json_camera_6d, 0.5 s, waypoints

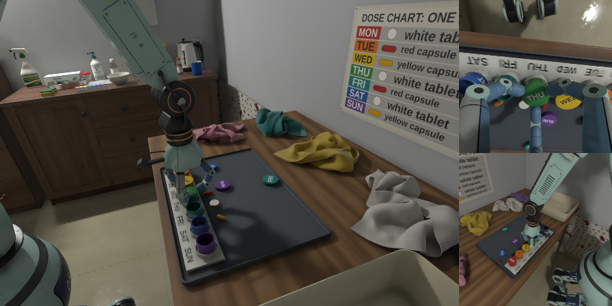R -101 103 650, 6 87 48, 8 -49 87, 38, tips 0 -27 132, 24 13 131, -23 13 132. Camera 1220, -6 -88 -48
{"arm": {"position": [-0.101, 0.103, 0.650], "rotation": [-0.994, 0.013, 0.104, 0.085, -0.486, 0.870], "gripper": 0.038, "thumb": [0.000, -0.027, 0.132], "index": [0.024, 0.013, 0.131], "middle": [-0.023, 0.013, 0.132]}}

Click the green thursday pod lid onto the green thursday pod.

{"arm": {"position": [-0.102, 0.098, 0.647], "rotation": [-0.995, 0.012, 0.103, 0.085, -0.485, 0.871], "gripper": 0.045, "thumb": [0.000, -0.031, 0.132], "index": [0.027, 0.015, 0.132], "middle": [-0.025, 0.015, 0.132]}}
